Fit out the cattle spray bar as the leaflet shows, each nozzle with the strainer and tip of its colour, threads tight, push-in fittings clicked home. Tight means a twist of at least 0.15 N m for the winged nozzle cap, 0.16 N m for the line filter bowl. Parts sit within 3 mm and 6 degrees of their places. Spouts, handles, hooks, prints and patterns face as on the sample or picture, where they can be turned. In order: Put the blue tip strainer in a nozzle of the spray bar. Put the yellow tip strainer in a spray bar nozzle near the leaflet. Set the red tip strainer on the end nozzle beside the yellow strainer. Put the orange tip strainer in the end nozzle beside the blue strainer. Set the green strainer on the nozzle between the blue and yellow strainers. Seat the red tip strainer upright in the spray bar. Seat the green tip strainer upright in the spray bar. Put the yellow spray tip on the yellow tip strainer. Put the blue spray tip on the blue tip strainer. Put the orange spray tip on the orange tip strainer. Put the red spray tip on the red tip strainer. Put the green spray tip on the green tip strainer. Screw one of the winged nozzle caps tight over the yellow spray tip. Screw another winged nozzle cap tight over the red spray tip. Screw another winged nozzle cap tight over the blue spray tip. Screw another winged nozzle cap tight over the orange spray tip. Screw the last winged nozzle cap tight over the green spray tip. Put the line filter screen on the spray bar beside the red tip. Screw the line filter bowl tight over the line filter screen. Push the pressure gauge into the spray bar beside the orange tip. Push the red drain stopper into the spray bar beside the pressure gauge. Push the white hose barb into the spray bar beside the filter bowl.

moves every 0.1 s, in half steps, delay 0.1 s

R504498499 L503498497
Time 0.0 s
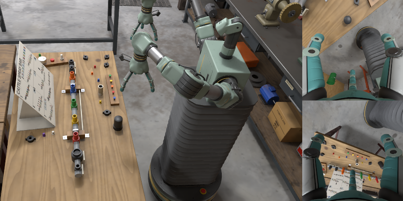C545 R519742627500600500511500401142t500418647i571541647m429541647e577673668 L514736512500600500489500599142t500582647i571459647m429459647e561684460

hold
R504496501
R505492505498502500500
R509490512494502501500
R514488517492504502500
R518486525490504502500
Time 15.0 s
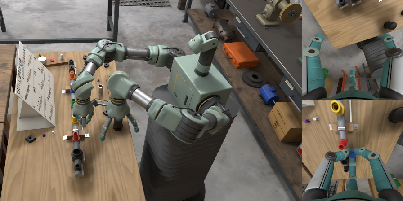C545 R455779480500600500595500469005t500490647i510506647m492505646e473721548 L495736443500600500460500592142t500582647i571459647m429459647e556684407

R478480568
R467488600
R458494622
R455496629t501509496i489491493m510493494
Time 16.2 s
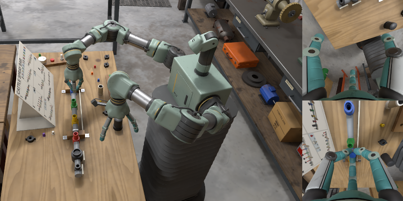C545 R434777537500600500595500469005t500490647i510505647m492505646e476719592 L495736444500600500460500592142t500582647i571459647m429459647e556684407

R463528609
R469542591500500500500
R482546555
R494538526
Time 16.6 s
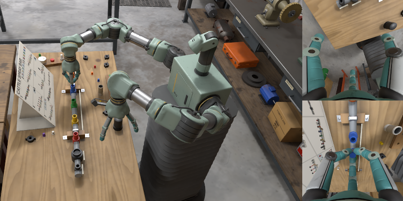C545 R427783556500600500595500469005t500490647i510505647m492505646e479721603 L495736444500600500460500592142t500582647i571459647m429459647e556684407

R501520504
hold
hold
hold
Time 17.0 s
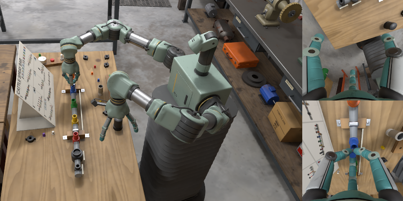C545 R426787558500600500595500469005t500490647i510505647m492505646e480724604 L495736444500600500460500592142t500582647i571459647m429459647e556684407

hold
hold
hold
R503496497
R503496495
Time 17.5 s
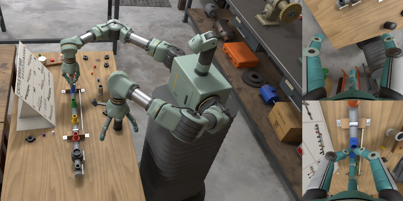C545 R426787558500600500595500469005t500490647i510505647m492505646e480724604 L495736444500600500460500592142t500582647i571459647m429459647e556684407

hold
hold
hold
R507498503
R509502504
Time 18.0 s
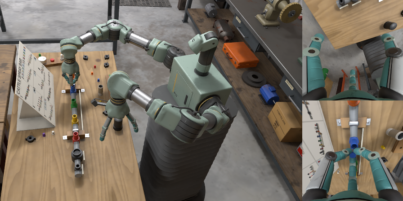C545 R426787557500600500595500469005t500490647i510505647m492505646e479724604 L495736444500600500460500592142t500582647i571459647m429459647e556684407

R510510506
R507518503t501510495i488492493m509494495
R504522501
R504522499
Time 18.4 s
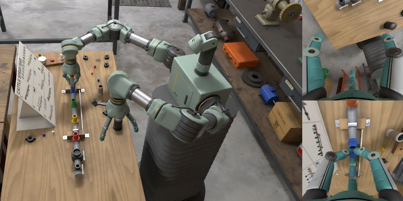C545 R427789558500600500595500469005t500490647i510506647m492505647e480725605 L495736444500600500460500592142t500582647i571459647m429459647e556684407

R504514499
hold
hold
hold
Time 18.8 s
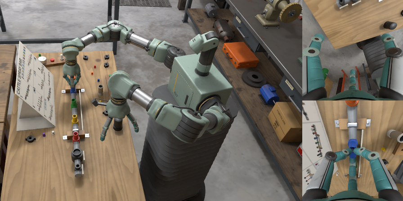C545 R427790558499600500595501469004t500490647i509506647m492504646e480726605 L496736444500600500460500592142t500582647i571459647m429459647e556684407

R504502499
R504492499
R502484500
R502478500
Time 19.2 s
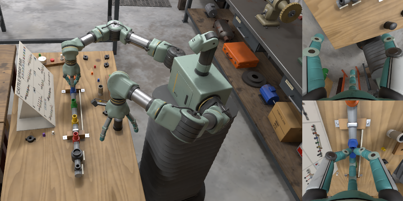C545 R427790558500600500595500469005t500490647i509506647m491505647e480726605 L495736444500600500460500592142t500582647i571459647m429459647e556684408

R504478501
hold
hold
hold
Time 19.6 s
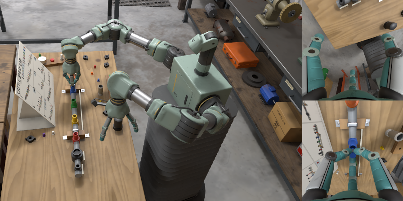C545 R427787558500600500595500469005t500490647i509506647m491505647e480725605 L495736444500600500460500592142t500582647i571459647m429459647e556684407

hold
R502498498
hold
hold
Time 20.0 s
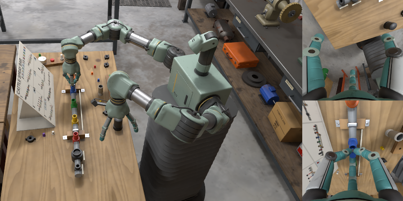C545 R427788558500600500595500469005t500490647i509506647m491505647e480725605 L495736444500600500460500592142t500582647i571459647m429459647e556684407

hold
R504498501
R505502503
R505508503
R504516501
R504518499
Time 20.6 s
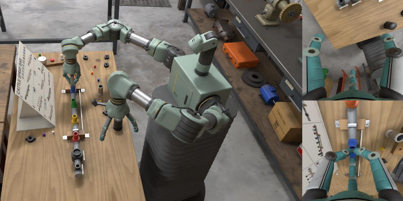C545 R427789559500600500595500469005t500490647i509506647m491505647e480725606 L495736444500600500460500592142t500582647i571459647m429459647e556684407

R504518499
R504510499
hold
hold
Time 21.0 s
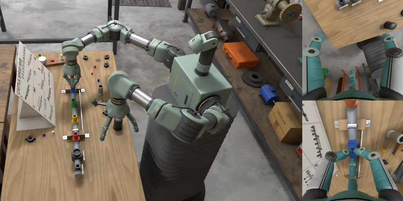C545 R427791559500600500595500469005t500490647i509506647m491505647e480727606 L495736444500600500460500592142t500582647i571459647m429459647e556684407

hold
R504498499
R504488499
R502480500
R502472500
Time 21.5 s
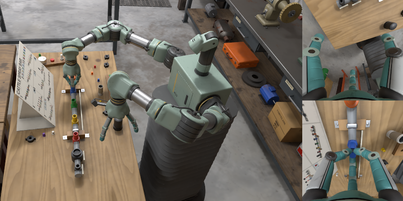C545 R427791559500600500595500469005t500490647i509506647m491505647e480727606 L495736444500600500460500592142t500582647i571459647m429459647e556684408

R504478499
R506486499
hold
hold
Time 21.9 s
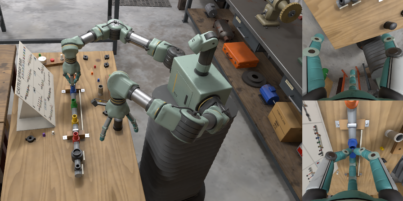C545 R427787559500600500595500469005t500490647i509506647m491505647e480725606 L495736444500600500460500592142t500582647i571459647m429459647e556684407

hold
hold
hold
hold
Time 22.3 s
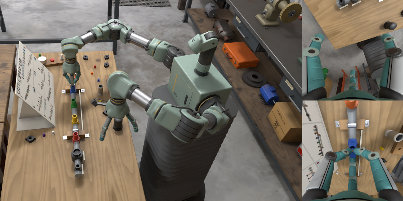C545 R427787559500600500595500469005t500490647i509506647m491505647e480725606 L495736444500600500460500592142t500582647i571459647m429459647e556684407

R504498501
R503500503t501510495i489491493m510495494
R503508503
R502512502
R504514499 L504498499
R503512497
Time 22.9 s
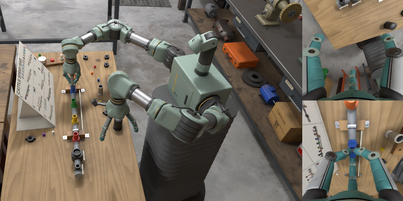C545 R427789559500600500595500469005t500490647i510506647m492505646e480726606 L495736444500600500460500592142t500582647i571459647m429459647e556684407

hold
hold
hold
Rt501507496i492494495m507496496
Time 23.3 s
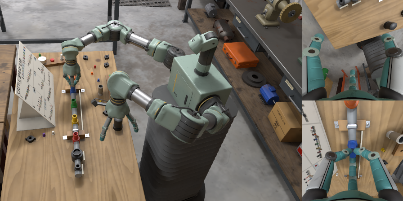C545 R427791559500600500595500469005t500490647i510506647m492505646e480727606 L495736444500600500460500592142t500582647i571459647m429459647e556684407

R504496499t500502499i497498499m502499499
Rt500499500i501500500m499500500
Rt500498500i502501500m498501500
Rt500497500i503502500m497502500
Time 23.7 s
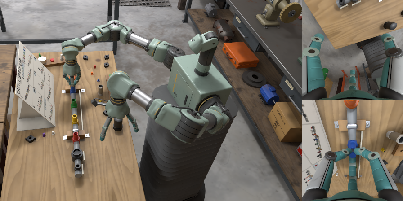C545 R427791559500600500595500469007t500489647i510506647m491505647e480727606 L495736444500600500460500592142t500582647i571459647m429459647e556684407

Rt500496500i504502500m497502500
Rt500494500i505503500m495503500
hold
hold
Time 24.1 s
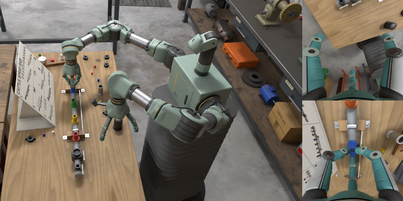C545 R427791559500600500595500469015t500484647i514508647m487507647e480727606 L495736444500600500460500592142t500582647i571459647m429459647e556684407

Ri501500500m498501500
hold
R502492500t500497500i502501500m497502500
R502478500
R509460504500502500500
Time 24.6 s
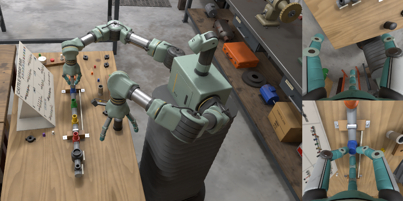C545 R427791559500600500595500469022t500481647i517509647m484509647e480726606 L495736444500600500460500592142t500582647i571459647m429459647e556684407

R535454521500508500500
R567460544500516500500
R596474564500522500500
R611486574500526500500
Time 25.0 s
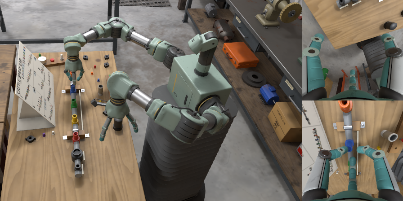C545 R431784562500600500594500465026t500478647i518510647m482510647e483724611 L495736443500600500460500592142t500582647i571459647m429459647e556684407

R616496579500526500500
R616502577500526498500
R616510577502524498500
R613520575502524498500
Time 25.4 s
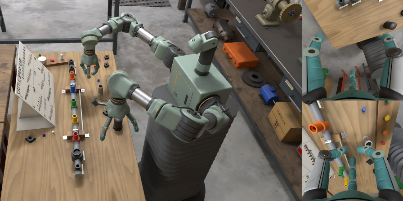C545 R451783576499600499587500451027t500478647i518510647m482511647e497726630 L495736444500600500460500592142t500582647i571459647m429459647e556684407

R611534574502526500500
R604550569500526500500
R584570555500524498500
R560582540500522498500
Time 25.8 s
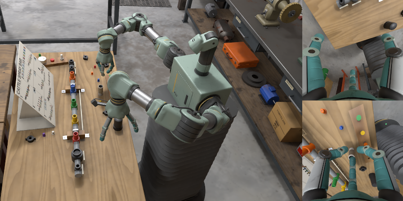C545 R470789589499600500578501438027t500478647i518510647m482511647e515732644 L495736444500600500460500592142t500582647i571459647m429459647e556684407

R533572521500516498500
R516552507500510500500
R506526499
hold
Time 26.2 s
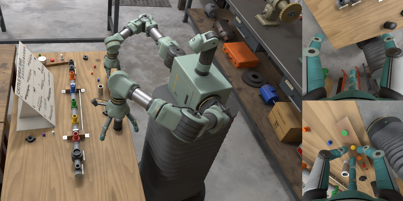C545 R477802595500600500571500430027t500478647i518510647m482511647e522735648 L495736444500600500460500592142t500582647i571459647m429459647e556684407

hold
hold
hold
R504510501
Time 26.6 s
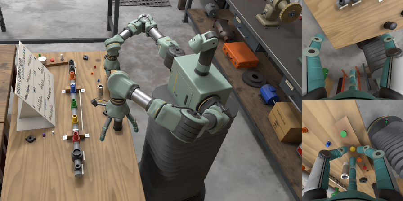C545 R478804595500600500571500429027t500478647i518510647m482511647e522735648 L495736444500600500460500592142t500582647i571459647m429459647e556684407

R504522501t500502499i499499499
R504532501t500505498i494497498m505497498
R504532499t500503500i498499500m502499500
R504522499t500503499i496498498m504498498
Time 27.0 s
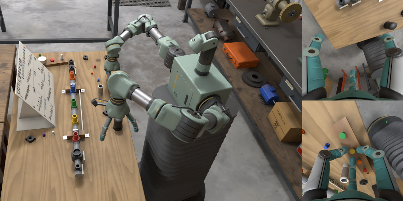C545 R478807595500600500571500429024t500480646i517510646m482510646e522735648 L495736444500600500460500592142t500582647i571459647m429459647e556684407

Rt500499501i501501501m499501501
Rm499500501
Rt500503501i498499501m501499501
Rt500505500i496498500m504498500
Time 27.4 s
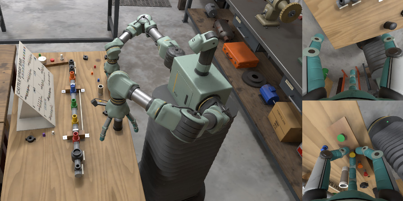C545 R478810595500600500571500429020t500482647i515509646m484509646e522736648 L495736444500600500460500592142t500582647i571459647m429459647e556684407

Rt500506500i496497500
Rt500506500i496497500m504498500
Rt500505500i496497500m504498500
Rt500506500i495497500m504498500
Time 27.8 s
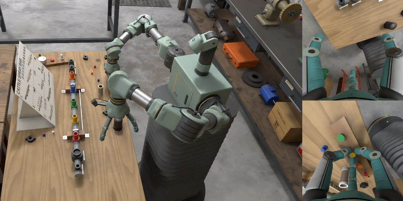C545 R478810595500600500571500429011t500487647i512507647m488507646e522736648 L495736444500600500460500592142t500582647i571459647m429459647e556684407

Rt500501499i499500499m501499499
Rt500504498i495497497m505497497
R502496498t500507496i491495494m509494495
Rt500509495i488493493m511493494
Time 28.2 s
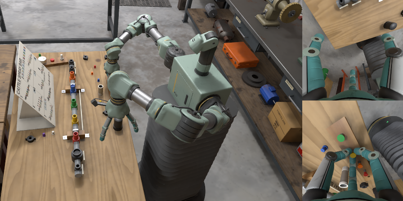C545 R478810595500600500571500429007t500490647i510506647m489507647e522736648 L495736444500600500460500592142t500582647i571459647m429459647e556684407

R502494498
R502480500m510494494
R502462498i490494494
R500432490500498500500
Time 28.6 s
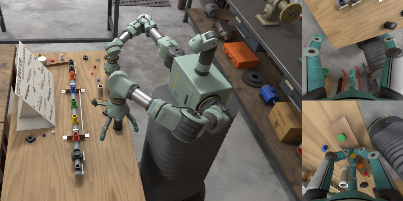C545 R478809595500600500571500429005t500491646i509505646m490506646e522736648 L495736444500600500460500592142t500582647i571459647m429459647e556684407

R495410477
R483402451502496500500
R471410425502494500500
R462428404500494500500e402464438 Le497500503
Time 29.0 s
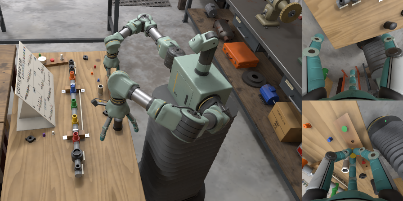C545 R476796592500600500571500430005t500491646i509505646m490506646e520734647 L495736444500600500460500592142t500582647i571459647m429459647e556684407

R457444393500494500500
R456456387
R456466385500496500500
R455474383500496500500
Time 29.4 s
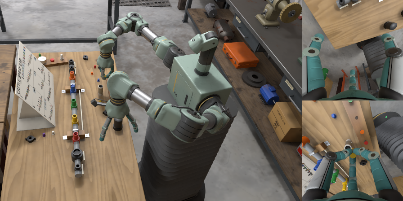C545 R469785574500600500574500433005t500491646i509505646m490506646e503728635 L495736444500600500460500592142t500582647i571459647m429459647e556684408

R455480381500494500500
R452484379498494500500
R452488379498494500500
R452490379
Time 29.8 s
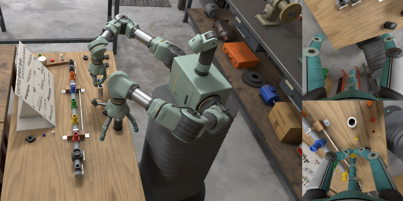C545 R460782553501600501576500435005t500491646i509505646m490506646e487723617 L495736444500600500460500592142t500582647i571459647m429459647e556684408

R452492379500496502500
R452494379500494502500
R454496379
R455498381498494502500
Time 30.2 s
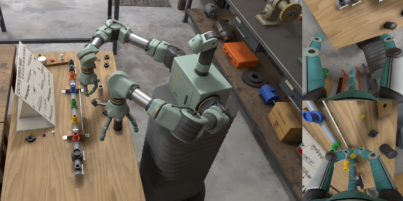C545 R451781532501600501578500437005t500491646i509505646m490506646e477722597 L495736444500600500460500592142t500582647i571459647m429459647e556684408

R455498383
R457504393498494502500
R464510405
R478520439
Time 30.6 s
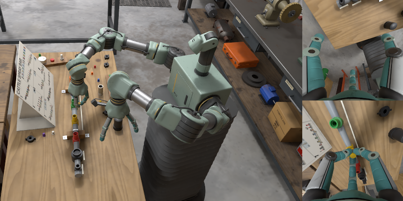C545 R443781511500600500580500440005t500491646i509505646m490506646e472721575 L495736443500600500460500592142t500582647i571459647m429459647e556684408

R490522472
R499516494
hold
R503500503
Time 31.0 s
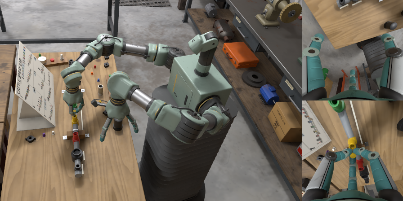C545 R440785503500600500580500440005t500491646i509505646m490506646e471724566 L495736443500600500460500592142t500582647i571459647m429459647e556684407

hold
hold
hold
hold
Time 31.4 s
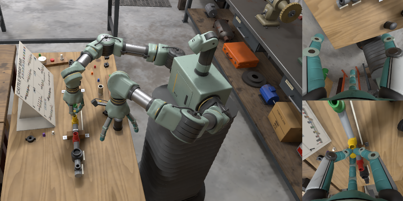C545 R440785503500600500580500440005t500491646i509505646m490506646e471724566 L495736443500600500460500592142t500582647i571459647m429459647e556684407

hold
R503498503
hold
hold
hold
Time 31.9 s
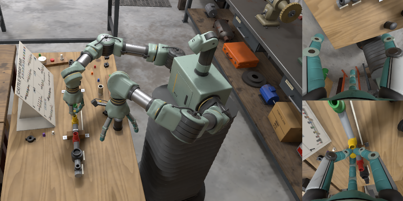C545 R440785503500600500580500440005t500491646i509505646m490506646e471724567 L495736443500600500460500592142t500582647i571459647m429459647e556684408

R501500504
R499502506
R499512506
R503520503
R504524501
